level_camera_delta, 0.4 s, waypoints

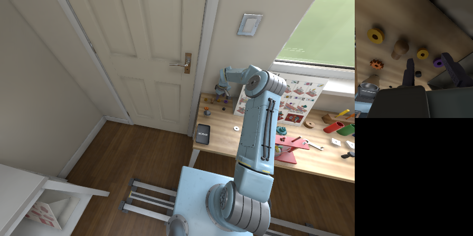R 300 614 642, 0 100 0, 86 0 50, 52. Base. Camera 660, 0 80 60, 100 0 0

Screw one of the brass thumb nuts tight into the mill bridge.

R505529501500514500485
